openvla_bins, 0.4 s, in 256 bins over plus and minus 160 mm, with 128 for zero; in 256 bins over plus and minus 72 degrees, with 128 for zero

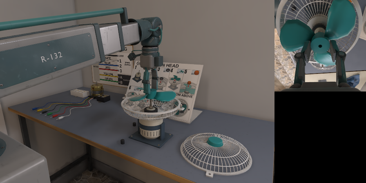R 53 -13 772, 3 96 29, 60 -25 76, 43. Base. Camera 412, -2 -96 -27

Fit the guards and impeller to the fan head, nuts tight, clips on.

128 135 130 129 128 128 88 128 128 128
